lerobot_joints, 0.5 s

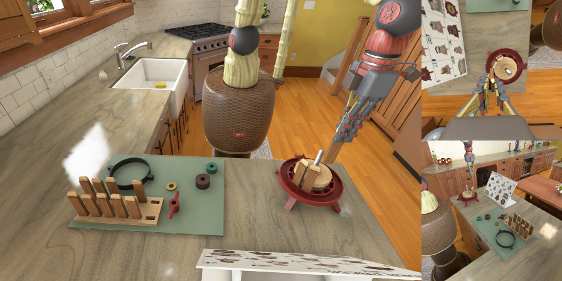R joints -24 9 25 92 -1 53 116, 564 216 323, 0 -1 -100, -100 3 0, 10. Torso joints 413. Base. Camera 1028 -127 653, -79 -1 -62, -2 100 1
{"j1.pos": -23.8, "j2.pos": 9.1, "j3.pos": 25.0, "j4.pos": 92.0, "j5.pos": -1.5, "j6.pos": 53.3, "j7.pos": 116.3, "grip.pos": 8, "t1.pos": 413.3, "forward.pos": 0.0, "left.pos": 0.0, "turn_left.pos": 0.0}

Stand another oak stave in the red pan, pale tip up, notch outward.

{"j1.pos": -24.6, "j2.pos": 16.1, "j3.pos": 30.8, "j4.pos": 91.7, "j5.pos": -0.9, "j6.pos": 40.3, "j7.pos": 117.0, "grip.pos": 0, "t1.pos": 413.3, "forward.pos": -0.1, "left.pos": -0.1, "turn_left.pos": 0.0}
